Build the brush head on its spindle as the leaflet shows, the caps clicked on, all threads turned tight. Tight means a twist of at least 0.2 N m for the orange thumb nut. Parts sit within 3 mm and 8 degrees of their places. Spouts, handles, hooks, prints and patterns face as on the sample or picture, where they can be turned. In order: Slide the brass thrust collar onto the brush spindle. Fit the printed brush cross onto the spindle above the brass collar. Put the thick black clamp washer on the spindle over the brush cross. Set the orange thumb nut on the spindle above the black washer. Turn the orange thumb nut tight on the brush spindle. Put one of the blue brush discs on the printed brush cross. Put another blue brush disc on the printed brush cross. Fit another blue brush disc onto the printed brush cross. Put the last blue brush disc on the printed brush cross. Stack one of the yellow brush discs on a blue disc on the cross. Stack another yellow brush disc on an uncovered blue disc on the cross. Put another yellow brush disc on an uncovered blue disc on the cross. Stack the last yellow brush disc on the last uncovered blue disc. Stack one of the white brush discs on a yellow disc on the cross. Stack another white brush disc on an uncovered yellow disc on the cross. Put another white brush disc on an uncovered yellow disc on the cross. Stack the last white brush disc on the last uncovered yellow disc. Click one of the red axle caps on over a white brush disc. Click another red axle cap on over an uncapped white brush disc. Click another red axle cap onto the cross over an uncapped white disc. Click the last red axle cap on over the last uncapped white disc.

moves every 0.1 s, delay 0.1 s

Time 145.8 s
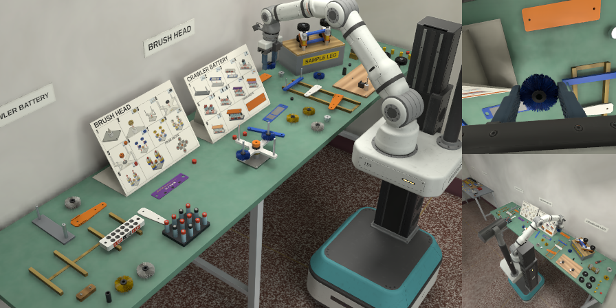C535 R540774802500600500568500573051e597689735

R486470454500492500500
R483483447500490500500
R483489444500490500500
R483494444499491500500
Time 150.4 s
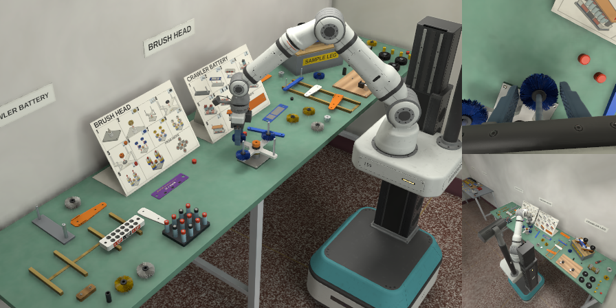C535 R506798694500600500516500599062e577682685

R500497500
R500483500
R500466502
R505453508
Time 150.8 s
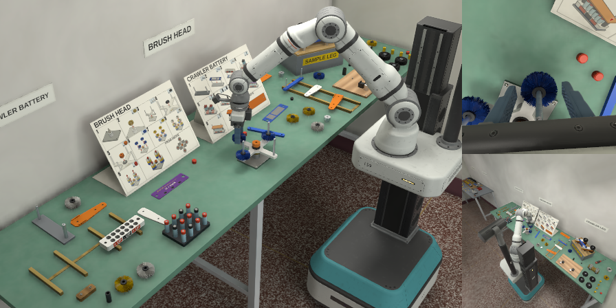C535 R506794694500600500516500599064e579681685

R510450516500501500497
R515458525500504500500
R518471530501508500500
R518485530503513500500
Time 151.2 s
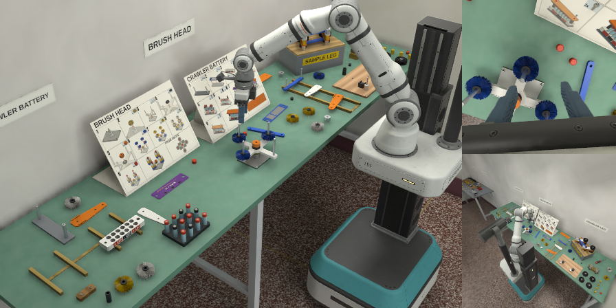C535 R510776701499600500519500598061e589673687

R517492528504517501500
R521495535504519501500
R528495545504519501500
R531494552504519502500
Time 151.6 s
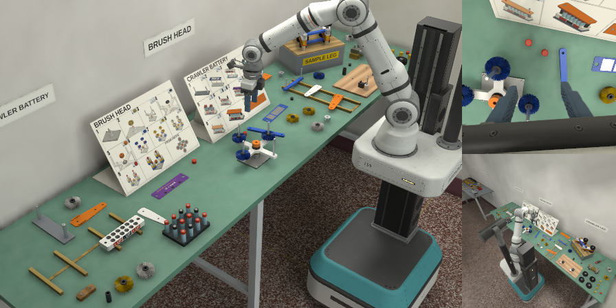C535 R519772715499600505542496591061e596668690

R532494552504519502500
R532494551504519502500
R532495551504519501500
R532495551504519501500
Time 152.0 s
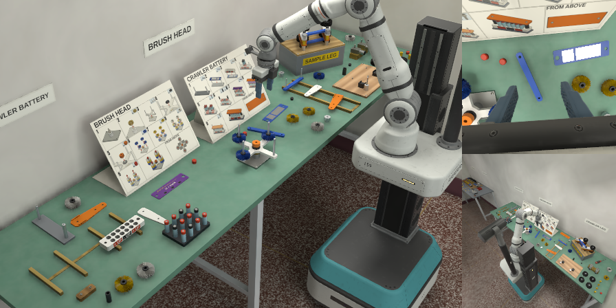C535 R532770736498599511565493576061e604665696

R532496551504519501500
R532496552504519502500
R532498552504519502500
R532500551504519501500
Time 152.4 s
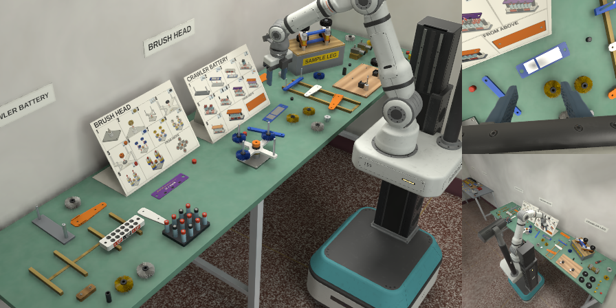C535 R546768757499599516583492555061e610663701

R532502551504519501500
R532503551504519501500
R532505552504519501500
R532507551504519501500
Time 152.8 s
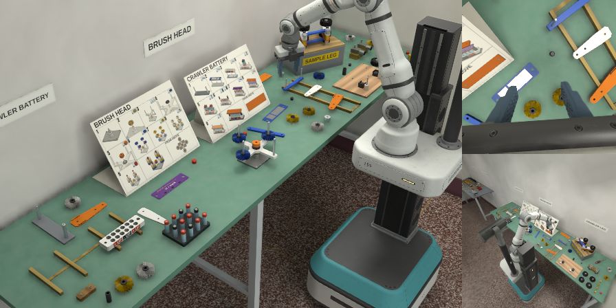C535 R559769777502598521595491530061e614664709

R532509550504518501500
R532510550505518502500
R532511550505519502500
R532511550504519501500
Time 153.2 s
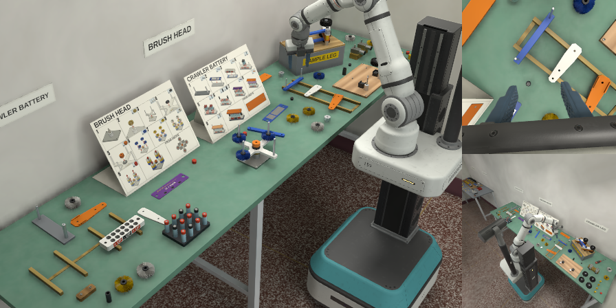C535 R573773798506597525600493504061e615668718

R532510550504519501500
R532511550504518501500
R531511549504518501500
R529511546504519501500
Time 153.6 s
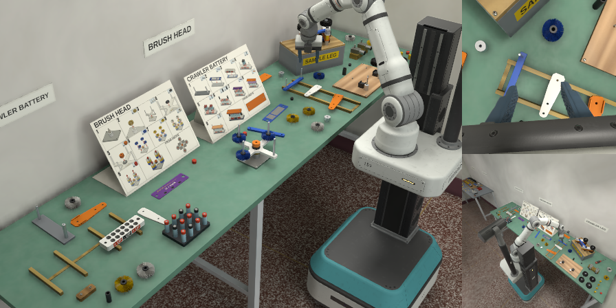C535 R586777818512596527597495477061e617674731

R527510541504519502500
R522509534504518502500
R518512528504516501500
R516524525503510500500
